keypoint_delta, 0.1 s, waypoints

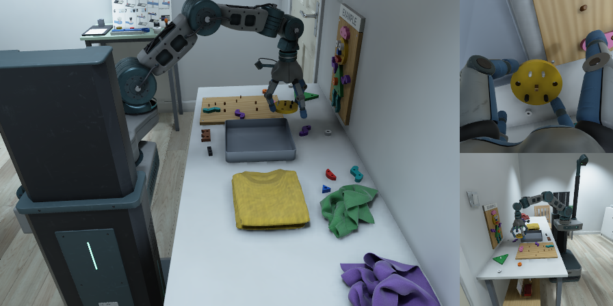R 176 554 1183, 0 100 0, 87 0 49, 83, tips 0 -50 157, 104 0 153, 0 51 157, -100 0 155. Base. Camera 644, -2 54 84, 100 3 0

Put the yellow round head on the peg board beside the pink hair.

R451501580520499494478500505t500511498i496500502m500482497r502500501 B500500500
